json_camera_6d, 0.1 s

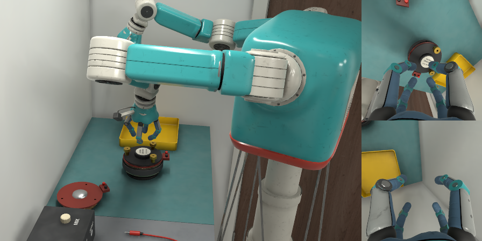R -216 -209 1545, -47 75 46, -53 -66 54, 76, tips 0 -47 124, 43 0 123, 0 43 123, -43 0 123. L -116 45 1348, -11 75 65, -97 -22 9, 37, tips 0 27 123, 23 0 122, 0 -23 122, -23 0 122. Base. Camera 801, 7 -90 -44
{"right": {"position": [-0.216, -0.209, 1.545], "rotation": [-0.707, -0.015, -0.707, -0.526, -0.657, 0.540], "gripper": 0.076, "thumb": [0.000, -0.047, 0.124], "index": [0.043, 0.000, 0.123], "middle": [0.000, 0.043, 0.123], "ring": [-0.043, 0.000, 0.123]}, "left": {"position": [-0.116, 0.045, 1.348], "rotation": [-0.208, 0.621, -0.755, -0.972, -0.216, 0.089], "gripper": 0.037, "thumb": [0.000, 0.027, 0.123], "index": [0.023, 0.000, 0.122], "middle": [0.000, -0.023, 0.122], "ring": [-0.023, 0.000, 0.122]}, "base": [0.000, 0.000, 0.000]}

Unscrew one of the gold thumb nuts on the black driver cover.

{"right": {"position": [-0.215, -0.208, 1.545], "rotation": [-0.706, -0.015, -0.708, -0.527, -0.656, 0.540], "gripper": 0.071, "thumb": [0.000, -0.043, 0.124], "index": [0.042, 0.000, 0.123], "middle": [0.000, 0.042, 0.123], "ring": [-0.042, 0.000, 0.123]}, "left": {"position": [-0.102, 0.036, 1.390], "rotation": [-0.564, 0.436, -0.701, -0.821, -0.389, 0.418], "gripper": 0.040, "thumb": [0.000, 0.027, 0.123], "index": [0.026, 0.000, 0.123], "middle": [0.000, -0.026, 0.123], "ring": [-0.026, 0.000, 0.123]}, "base": [0.000, 0.000, -0.001]}
